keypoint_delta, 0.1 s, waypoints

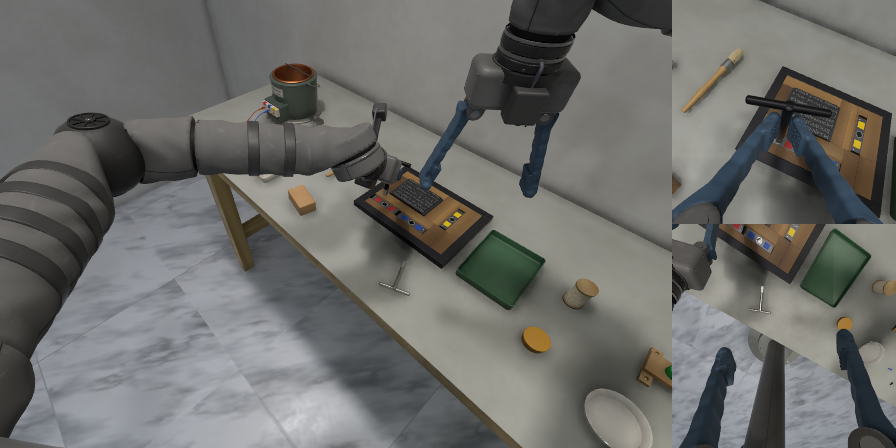R 196 307 351, 0 100 0, 99 0 -11, 124. L 116 484 581, 36 69 62, 87 0 -50, 10. Camera 1425, 0 75 66, 100 0 0

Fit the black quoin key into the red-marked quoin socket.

L502532501493491513511490502
